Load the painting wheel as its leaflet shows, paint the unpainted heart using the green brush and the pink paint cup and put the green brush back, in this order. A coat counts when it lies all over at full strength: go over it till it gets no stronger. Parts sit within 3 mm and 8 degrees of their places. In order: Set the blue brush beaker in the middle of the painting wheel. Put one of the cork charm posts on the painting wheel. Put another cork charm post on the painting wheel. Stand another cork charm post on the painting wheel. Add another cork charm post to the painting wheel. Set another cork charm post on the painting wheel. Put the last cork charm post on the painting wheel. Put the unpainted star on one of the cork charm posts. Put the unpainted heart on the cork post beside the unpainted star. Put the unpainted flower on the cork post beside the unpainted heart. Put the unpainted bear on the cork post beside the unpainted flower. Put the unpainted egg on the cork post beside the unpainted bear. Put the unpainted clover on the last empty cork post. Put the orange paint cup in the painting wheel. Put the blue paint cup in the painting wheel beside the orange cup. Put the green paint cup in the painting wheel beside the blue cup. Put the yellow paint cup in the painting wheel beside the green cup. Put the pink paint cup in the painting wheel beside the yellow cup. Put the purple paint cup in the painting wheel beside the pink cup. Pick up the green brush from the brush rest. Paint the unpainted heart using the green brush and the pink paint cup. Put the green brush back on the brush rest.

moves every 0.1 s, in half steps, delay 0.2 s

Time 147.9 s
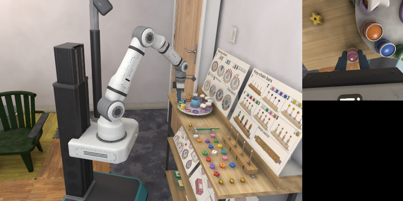C524 R549655613500600500500500400027e483546557

R513440419
R515466399
R518486391
R519498388
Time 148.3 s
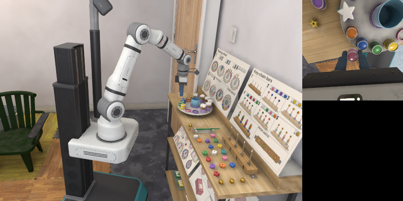C524 R552642600500600500500500400027e477541548

R519500388
R518500393
R516500403
R510500431
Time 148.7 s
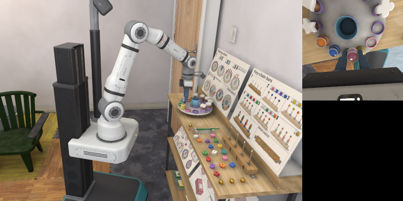C524 R556641578500600500500500400027e474538539

R505500458
R502500482
hold
hold
